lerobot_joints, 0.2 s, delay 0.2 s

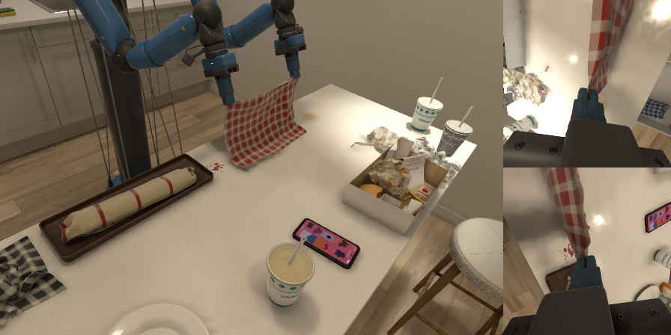R joints -22 25 103 -10 -105 -71, 599 -40 1123, 42 0 -91, 91 -1 42, 2. L joints 7 21 109 4 -105 -96, 603 270 1123, 43 -1 -90, -90 0 -43, 3. Torso joints 809. Base. Camera 1194 -635 1560, -49 61 -63, 73 68 9
{"right_j1.pos": -22.5, "right_j2.pos": 25.1, "right_j3.pos": 102.9, "right_j4.pos": -9.6, "right_j5.pos": -104.7, "right_j6.pos": -71.1, "right_grip.pos": 2, "left_j1.pos": 7.4, "left_j2.pos": 21.1, "left_j3.pos": 109.4, "left_j4.pos": 3.6, "left_j5.pos": -105.4, "left_j6.pos": -95.9, "left_grip.pos": 3, "t1.pos": 808.9, "forward.pos": 0.0, "left.pos": 0.0, "turn_left.pos": 0.0}

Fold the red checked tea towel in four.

{"right_j1.pos": -24.0, "right_j2.pos": 20.4, "right_j3.pos": 106.9, "right_j4.pos": -8.7, "right_j5.pos": -108.2, "right_j6.pos": -69.4, "right_grip.pos": 4, "left_j1.pos": 8.0, "left_j2.pos": 16.0, "left_j3.pos": 113.4, "left_j4.pos": 3.4, "left_j5.pos": -108.6, "left_j6.pos": -96.5, "left_grip.pos": 4, "t1.pos": 808.9, "forward.pos": 0.2, "left.pos": 0.0, "turn_left.pos": 0.0}
